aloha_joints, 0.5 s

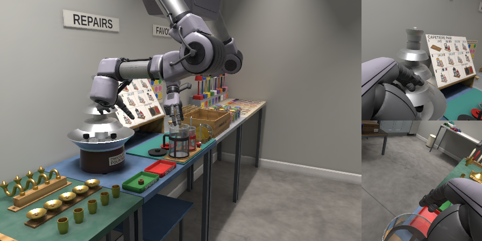R joints -26 24 111 60 -100 -90, 148 -284 194, -24 -2 -97, -26 97 5, 96, tips 18 -11 124, 26 102 125, 5 104 125, -12 42 57, -28 40 51. L joints -45 6 131 69 -55 -30, 200 82 302, -6 -73 -68, -92 31 -25, 96, tips 15 11 123, 26 -103 125, 5 -104 125, -16 -104 122, -40 -101 104. Torso joints 708. Base. Camera -452 936 513, 43 -88 -23, -90 -44 1
[-0.785, 0.099, 2.286, 1.199, -0.953, -0.519, 1.00, 0.015, 0.011, 0.123, 0.026, -0.103, 0.125, 0.005, -0.104, 0.125, -0.016, -0.104, 0.122, -0.040, -0.101, 0.104, -0.452, 0.422, 1.944, 1.054, -1.747, -1.579, 1.00, 0.018, -0.011, 0.124, 0.026, 0.102, 0.125, 0.005, 0.104, 0.125, -0.012, 0.042, 0.057, -0.028, 0.040, 0.051, 0.708, 0.000, 0.000, 0.000]

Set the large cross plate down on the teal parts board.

[-0.785, 0.099, 2.286, 1.198, -0.954, -0.520, 1.00, 0.015, 0.011, 0.124, 0.026, -0.104, 0.125, 0.005, -0.104, 0.125, -0.016, -0.104, 0.122, -0.039, -0.102, 0.104, -0.459, 0.508, 2.006, 1.123, -1.663, -1.466, 0.95, 0.015, -0.005, 0.125, 0.025, 0.099, 0.126, 0.005, 0.100, 0.125, -0.012, 0.040, 0.066, -0.027, 0.037, 0.059, 0.708, 0.000, 0.000, 0.000]
